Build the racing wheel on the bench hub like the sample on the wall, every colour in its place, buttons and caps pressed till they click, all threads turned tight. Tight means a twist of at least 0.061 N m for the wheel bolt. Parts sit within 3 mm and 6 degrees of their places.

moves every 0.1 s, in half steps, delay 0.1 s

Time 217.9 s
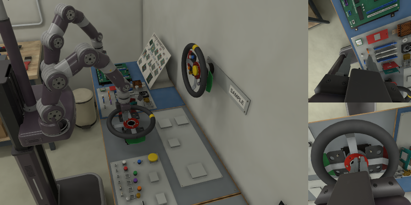C538 R465746525500600500469500595007e430633503 L416728634500600500597500474046e386619596

hold
hold
R499496497
R499492497
R499492497
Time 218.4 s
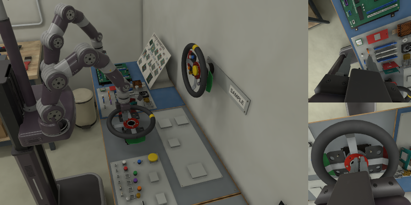C538 R465745525500600500469500595007e429633503 L416728634500600500597500474046e386619596

R498494499
R498496499
R499496497
hold
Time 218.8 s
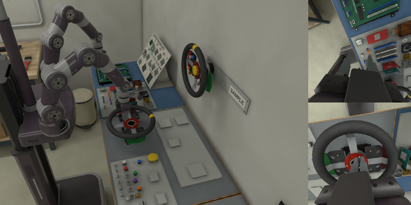C538 R465744525500600500469500595007e429632503 L416728634500600500597500474046e386619596

R499498497
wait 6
R500500500
R499504502
R498506499502500501500
R499508497
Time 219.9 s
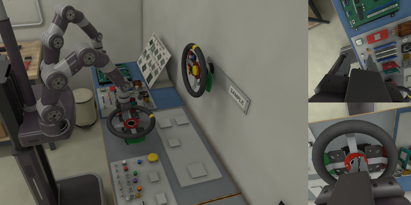C538 R465745526500600500469500595007e429633503 L416728634500600500597500474046e386619596

R499510497
R499510497
R498510499
R498510499
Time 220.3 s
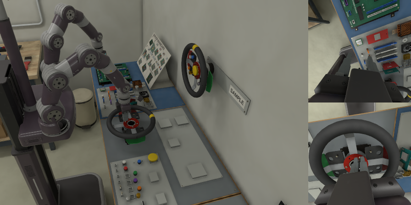C538 R465747526500600500469500595007e431634504 L416728634500600500597500474046e386619596

R499508497
R497508497
R497510497
R497510497
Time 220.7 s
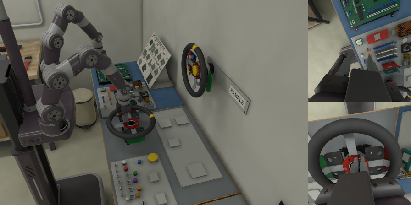C538 R465749526500600501469499595007e432636504 L416728634500600500597500474046e386619596

R499508497
R499506497
hold
R499498497
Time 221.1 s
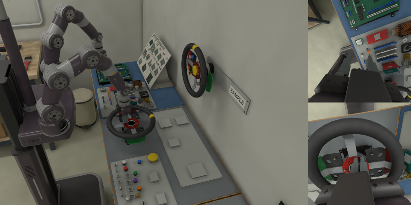C538 R465751526500600501469499595007e432636504 L416728634500600500597500474046e386619596

hold
hold
hold
hold
hold
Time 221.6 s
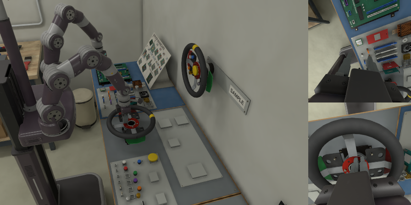C538 R465751526500600501469499595007e432636504 L416728634500600500597500474046e386619596

R499498497500550500500
R499500497500600500500
R499500497500622500500
R499500497499624502500
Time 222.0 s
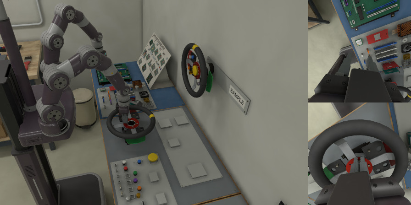C538 R465751526501600500525499597007e432636505 L416728634500600500597500474046e386619596

R499500497501624503500
R499500497501624503500
R499500497500624500500
R499500497500624500500
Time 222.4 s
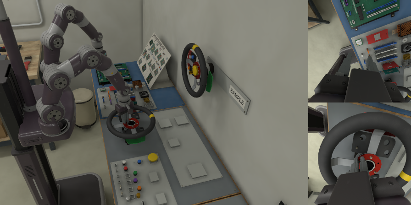C538 R465751526500600500586500551007e432636505 L416728634500600500597500474046e386619596

R499500497502624501500
R499500497501624503500
R499500497501624503500
R499500497499624502500
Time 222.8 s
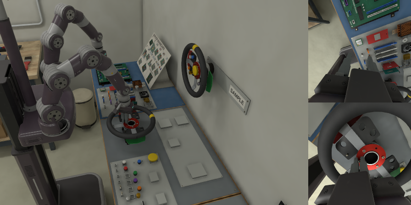C538 R465751526500600500593500464007e432636505 L416728634500600500597500474046e386619596

R499500497500624500500
R499500497502624501500
R499500497502622501500
R499500497502622501500
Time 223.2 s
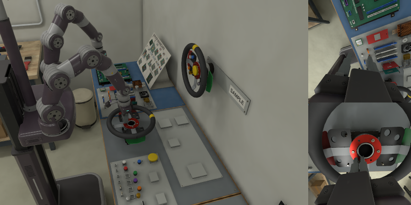C538 R465751526500600500520500402007e432636505 L416728634500600500597500474046e386619596

R499500497502624501500
R499500497501624503500
R499500497501624503500
R499500497500624500500
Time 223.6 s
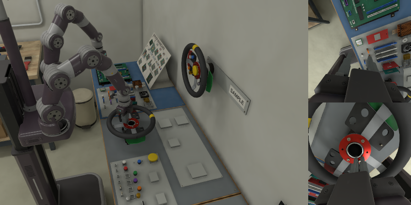C538 R465751526500600500436500423007e432636505 L416728634500600500597500474046e386619596

R499498497500624500500
R499498497502624501500
R499498497502624501500
R499500497500624500500
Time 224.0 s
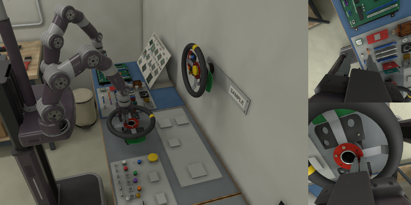C538 R465751526500600501400500503007e432636505 L416728634500600500597500474046e386619596

R499498497499622502500
R499498497500614500500
R499498497500574500500
R499498497500530500500
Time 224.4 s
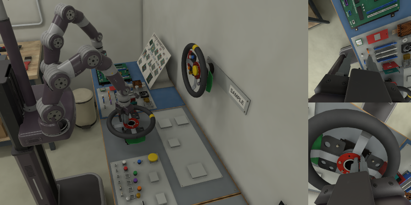C538 R465751526500600500429500570007e432636505 L416728634500600500597500474046e386619596

hold
hold
R499498497500450500510
R499500497501400498508
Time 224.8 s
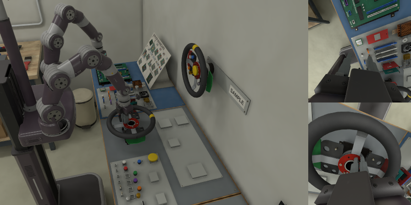C538 R465751526500600500422500563008e432636505 L416728634500600500597500474046e386619596

R499500497501378498500
R499498497501376498500
R498498499500376500500
R498498499498376499500
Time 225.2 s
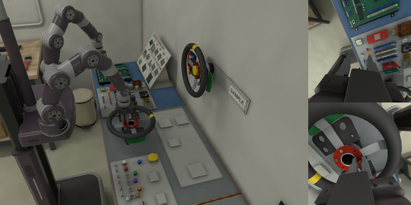C538 R465751526500600501400500490015e432636505 L416728634500600500597500474046e386619596

R499498497499376497500
R499498497501376498500
R497500497500376500500
R499500497500376500500
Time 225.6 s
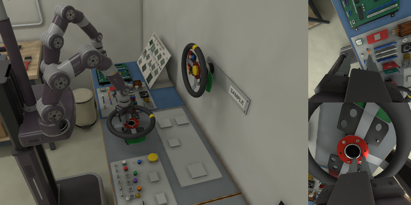C538 R465751526500600500456500410015e432636505 L416728634500600500597500474046e386619596

R499498497501376498500
R498498499501376498500
R496498498499376497500
R499500497498376499500
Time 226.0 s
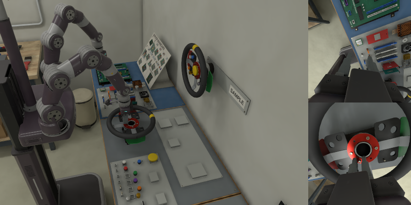C538 R465751526500600501532501405015e432636505 L416728634500600500597500474046e386619596

R499500497498376499500
R499498497501378498500
R499498497501376498500
R499498497499376497500
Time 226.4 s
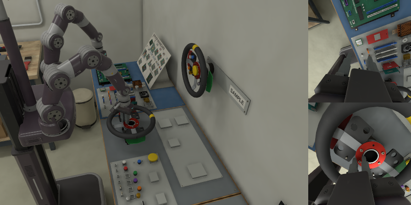C538 R465751526500600501594500465015e432636505 L416728634500600500597500474046e386619596

R499500497499376497500
R498498499500376500500
R498498499500376500500
R499498497501376498500
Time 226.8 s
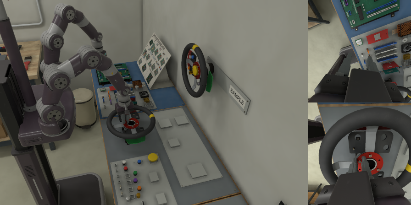C538 R465751526500600500585500552015e432636505 L416728634500600500597500474046e386619596

R499500497501376498500
R497500497499378497500
R499498497499376497500
R501498498501384498500
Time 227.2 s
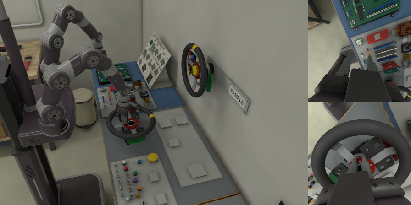C538 R465751526500600500502500600015e432636505 L416728634500600500597500474046e386619596

R500500500500426500500
R498500499500472500500
hold
R499498497
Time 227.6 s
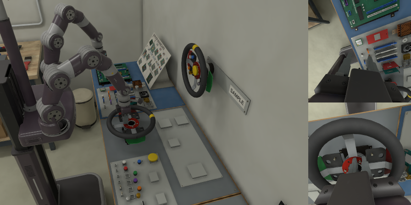C538 R465751526500600500469500595015e432637505 L416728634500600500597500474046e386619596

R499498497502508501485
R499498497502550501500
R499498497500594500500
R499498497500618500500
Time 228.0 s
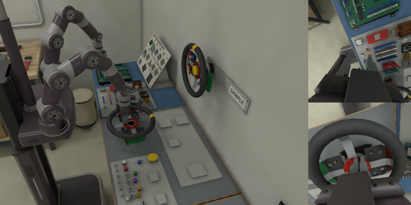C538 R465751526500600500492500600007e432637505 L416728634500600500597500474046e386619596

R499498497500624500500
R499498497502624501500
R499498497501624503500
R499498497501624503500
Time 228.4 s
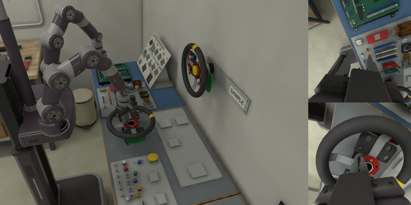C538 R465751526500600501572499569007e432636505 L416728634500600500597500474046e386619596

R499498497499624502500
R499498497499622502500
R499498497499622502500
R499498497502624501500
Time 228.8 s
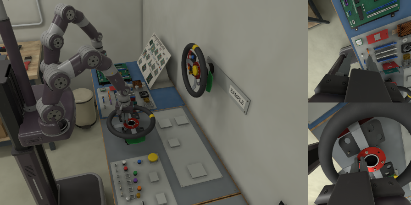C538 R465751526500600500599500487007e432636505 L416728634500600500597500474046e386619596

R499498497502624501500
R499498497502624501500
R499498497501622503500
R499498497501622503500
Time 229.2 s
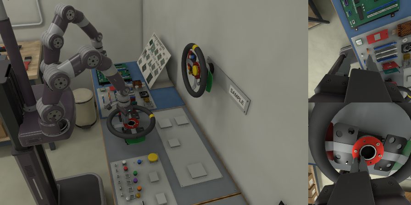C538 R465751526501600500552500414007e432636505 L416728634500600500597500474046e386619596

R499498497501624503500
R499498497500624500500
R497498497500624500500
R499498497502624501500
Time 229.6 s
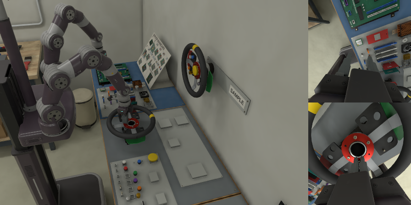C538 R465751526501600500456500410007e432636505 L416728634500600500597500474046e386619596

R499498497502624501500
R499498497501622503500
R499498497501622503500
R499498497500624500500
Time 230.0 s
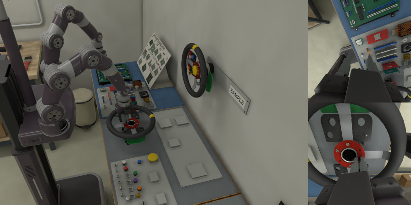C538 R465751526500600500402500478007e433636505 L416728634500600500597500474046e386619596

R499498497500624500500
R499498497500624500500
R499498497502614501500
R499498497500574500500
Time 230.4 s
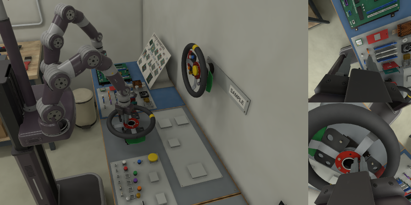C538 R465751526500600500421500561007e433636505 L416728634500600500597500474046e386619596

hold
R499498497500504500500
hold
hold
R499498497500450500510
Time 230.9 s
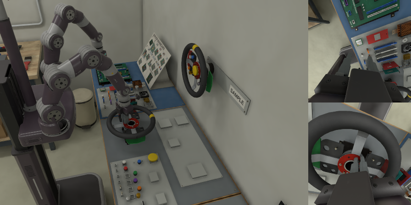C538 R465751526500600500429500570007e433636505 L416728634500600500597500474046e386619596

R499498497500400500508
R499498497501378498500
R499498497501378498500
R499498497501376498500
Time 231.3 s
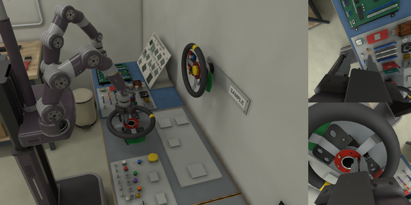C538 R465751526500600501401500510007e433636505 L416728634500600500597500474046e386619596

R499498497499376497500
R498498499499376497500
R498498499500376500500
R499498497500376500500
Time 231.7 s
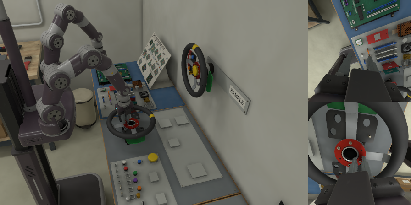C538 R465751526501600500422501437015e432636505 L416728634500600500597500474046e386619596

R499500497501376498500
R497500497499376497500
R497498497499376497500
R499498497498376499500
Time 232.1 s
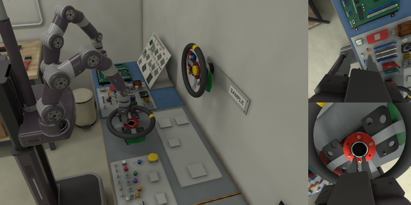C538 R465751526501600500512500401015e432636505 L416728634500600500597500474046e386619596

R499498497500376500500
R498500499500376500500
R499500497501376498500
R499498497499376497500
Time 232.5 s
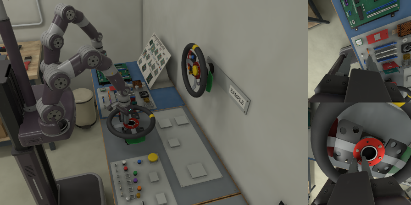C538 R465751526500600500579500438015e432636505 L416728634500600500597500474046e386619596

R499498497499376497500
R498498499501376498500
R498498499500376500500
R499498497499376497500
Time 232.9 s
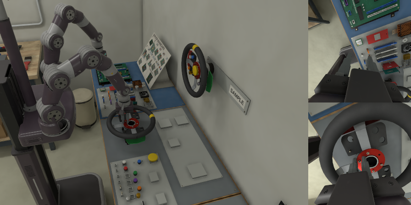C538 R465751526500600501594500534015e432636505 L416728634500600500597500474046e386619596

R499500497499376497500
R497500497501376498500
R499498497500378500500
R499498497501378498500
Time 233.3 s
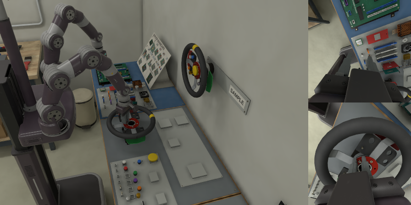C538 R465751526500600500543500591015e432636505 L416728634500600500597500474046e386619596

R500498500501384498500
R499500497501424498500
R499498497
R499498497500496500500
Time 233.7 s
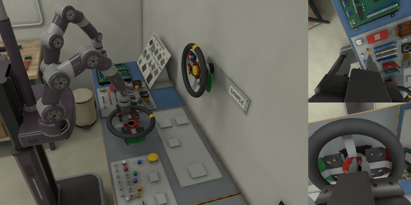C538 R465751526500600501467500594015e432636505 L416728634500600500597500474046e386619596

hold
hold
R498498499500550500485
R498498499500600500500
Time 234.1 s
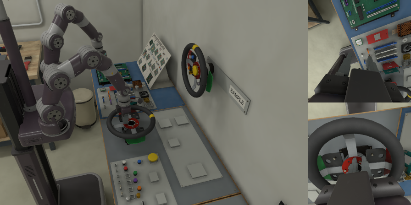C538 R465751526500600500467500594015e432636505 L416728634500600500597500474046e386619596

R499498497502622501500
R499498497502624501500
R499498497499624502500
R499498497499624502500
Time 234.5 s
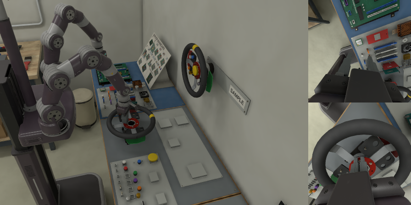C538 R465751526500600501544499590007e432636505 L416728634500600500597500474046e386619596

R499498497501624503500
R499498497502624501500
R499498497500624500500
R499498497499624502500
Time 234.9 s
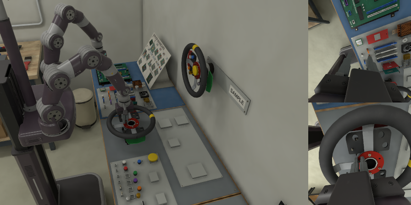C538 R465751526500600501599500511007e432636505 L416728634500600500597500474046e386619596

R499498497501624503500
R499498497502624501500
R499498497502624501500
R499498497501624503500
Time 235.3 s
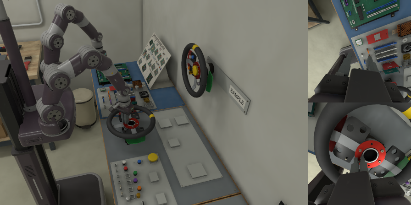C538 R465751526500600500570500429007e432636505 L416728634500600500597500474046e386619596

R499498497501624503500
R499498497500624500500
R499498497500624500500
R499498497502624501500
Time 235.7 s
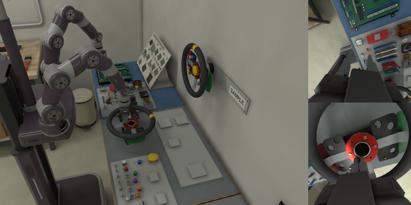C538 R465751526500600500488500401007e432636505 L416728634500600500597500474046e386619596

R499498497502624501500
R499498497502624501500
R499498497501624503500
R499498497501624503500
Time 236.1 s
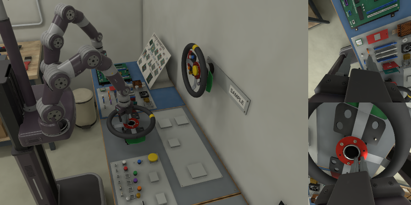C538 R465751526500600500415501447007e433636505 L416728634500600500597500474046e386619596

R499498497500624500500
R499498497500624500500
R499498497500622500500
R499498497502614501500
